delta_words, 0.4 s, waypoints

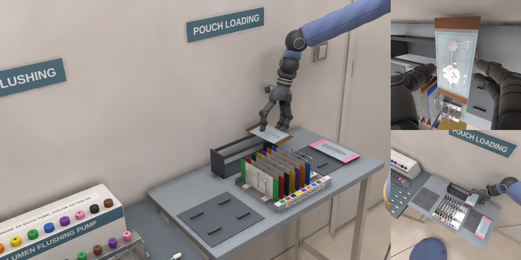R 269 735 1493, -28 94 -21, 77 35 53, 79, tips 0 -52 177, 15 50 178, -15 49 178. Base. Camera 859, -3 44 90, 100 6 0

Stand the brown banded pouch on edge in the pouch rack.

R right 12 up 1 away 8 tipnear 9 tipleft 13 close 14t500508500i500492500m500492500 B500500500
